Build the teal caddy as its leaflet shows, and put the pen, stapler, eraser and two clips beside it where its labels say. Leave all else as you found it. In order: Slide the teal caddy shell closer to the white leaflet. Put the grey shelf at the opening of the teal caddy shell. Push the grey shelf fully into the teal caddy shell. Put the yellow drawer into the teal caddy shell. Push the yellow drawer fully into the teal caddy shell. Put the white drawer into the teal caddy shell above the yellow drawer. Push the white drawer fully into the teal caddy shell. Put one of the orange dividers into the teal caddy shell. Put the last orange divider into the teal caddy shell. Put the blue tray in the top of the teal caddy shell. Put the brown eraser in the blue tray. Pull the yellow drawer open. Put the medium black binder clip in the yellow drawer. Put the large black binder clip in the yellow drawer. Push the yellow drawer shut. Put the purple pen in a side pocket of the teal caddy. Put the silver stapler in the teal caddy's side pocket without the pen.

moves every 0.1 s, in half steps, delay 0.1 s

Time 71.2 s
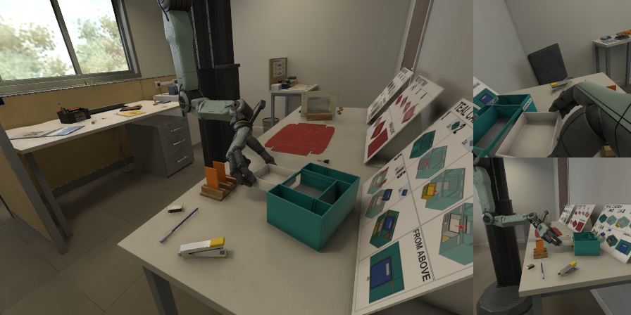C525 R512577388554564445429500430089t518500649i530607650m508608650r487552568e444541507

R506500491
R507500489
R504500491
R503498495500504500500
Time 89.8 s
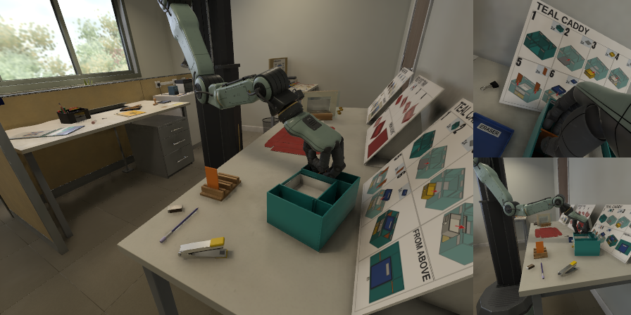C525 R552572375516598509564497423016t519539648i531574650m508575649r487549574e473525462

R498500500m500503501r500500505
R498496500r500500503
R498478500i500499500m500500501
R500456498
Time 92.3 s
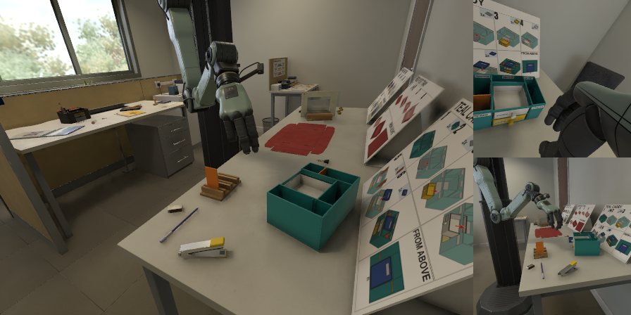C525 R496555387516599497487499401028t520533648i530580650m508580650r487549579e453539488

R398522522501542502500
R409524518501538502500
R422522516501534504500
R437520513501528504500
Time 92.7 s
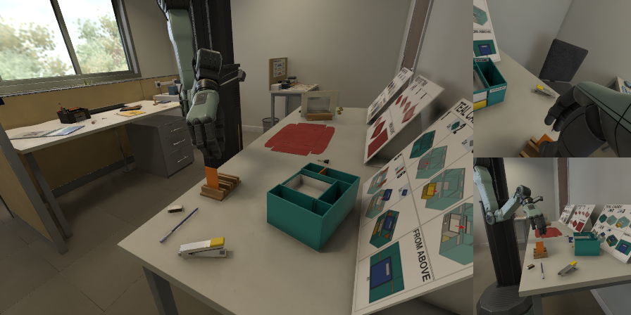C525 R477559391515599494461500408028t520533648i530580650m508580650r487549579e448541497

R452516511501522502500
R463512507501516502500
R481506503501508502500
hold
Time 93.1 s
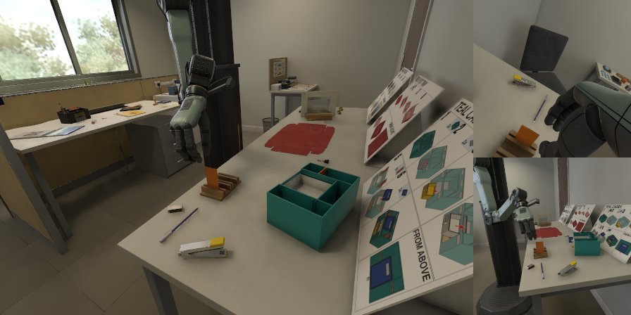C525 R467562393512599493448500415028t520533648i530580650m508580650r487549579e446541500

R500500500
hold
R502502499
R519506488
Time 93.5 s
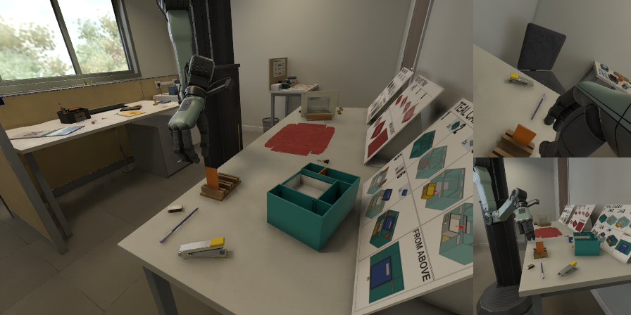C525 R467562393512599493448500415028t520533648i530580650m508580650r487549579e446541499

R536512478
R539522475502500499500
R532528479
R517530490
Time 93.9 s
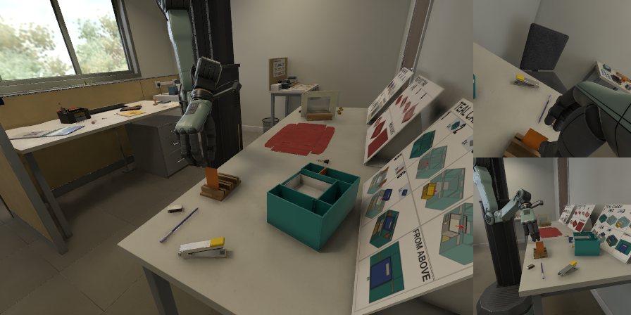C525 R474566389512599494448501415028t520533648i530580650m508580650r487549579e449540494

R502528499
R498518501
hold
hold
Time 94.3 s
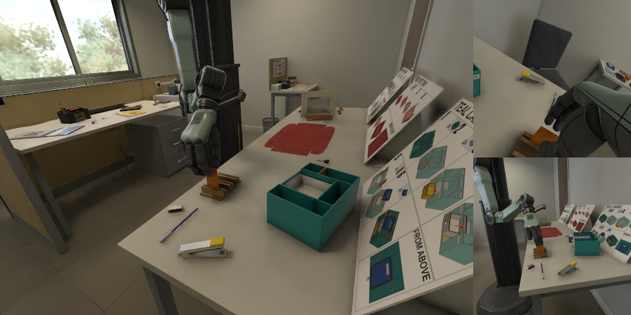C525 R476571388512599494448501415028t520533648i530580650m508580650r487549579e449540495

Rt500501500i500499500m500499500
Rt500504500i500496500m500495500
hold
Rt500504500i500496500m500495500
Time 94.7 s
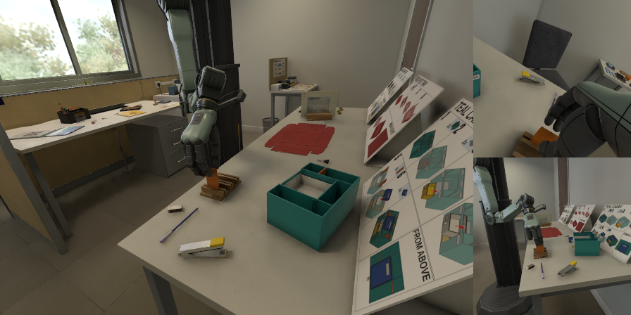C525 R476571388513599494448501415021t520536648i530576650m508576650r487549579e449540495

Rt500503500i500496500m500495500
Rt500503500i500496500m500495500
Rt499503500i500496500m500495500
Rt499503500i500496500m500495500
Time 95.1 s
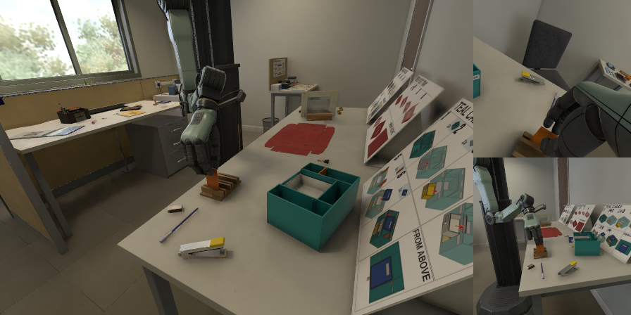C525 R476571388512599494448501415013t520539648i530572650m508571650r487549579e449540495

Rt500503500i500496500m500495500
Rt500504500i500495500m500495500
Rt500504500i500495500m500495500
Rt500504500i500495500
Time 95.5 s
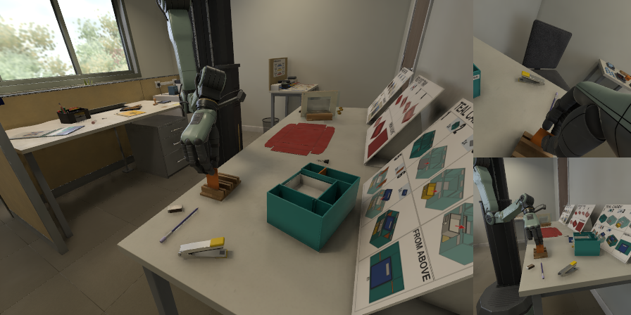C525 R476571388512599494448501415003t519543648i531567650m508564650r487549579e449540495

Rt500501499i500499499m500499499
Rt501507498i499498499m500496498r500500498
Rt501512496i499496498m499494496r500500496
Rt501514495i499495498m499493496
